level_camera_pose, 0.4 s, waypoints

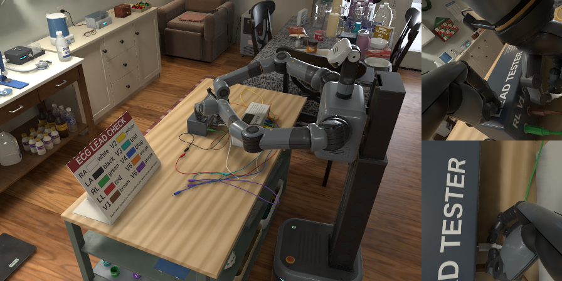R 34 1098 1725, -43 85 -30, 69 52 50, 0, tips 15 35 108, 25 54 110, 6 45 63, -14 43 56. L -44 1030 1692, -9 95 29, 28 30 -91, 0, tips 15 -47 121, 24 -51 125, 6 -51 124, -13 -51 121. Base. Camera 1129, 0 57 82, 100 0 0
R508774681457585470569552550000t500500500i500500500m500500500r500500500 L489757673491595529528530409000t500500500i500500500m500500500r500500500 B500500500

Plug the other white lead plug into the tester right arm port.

R505775682457585470569552550001t505517491i499484488 L489761673492596528529529409000t505479489i499517492m500509496r500499500
